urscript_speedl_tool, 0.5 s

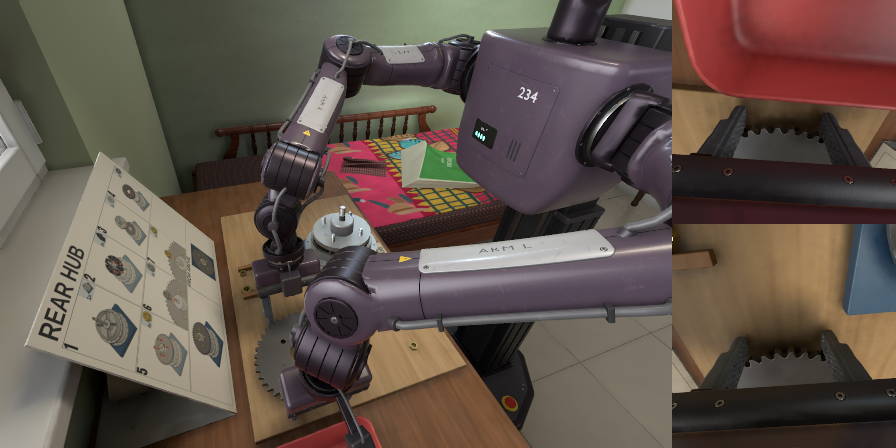R -69 525 398, 7 98 -19, 94 0 34, 72. L -11 525 240, -7 98 18, -94 0 -35, 73. Base. Camera 552, 1 61 79, 100 -2 0

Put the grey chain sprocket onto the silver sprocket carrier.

speedl(in_tool([-0.005, 0.001, 0.002, 0.00, 0.01, 0.00]), a=5) # right
rq_move(115) # right
speedl(in_tool([-0.004, 0.000, 0.000, 0.01, 0.00, 0.00]), a=5) # left
rq_move(120) # left
set_base([0.000, 0.000, 0.000])
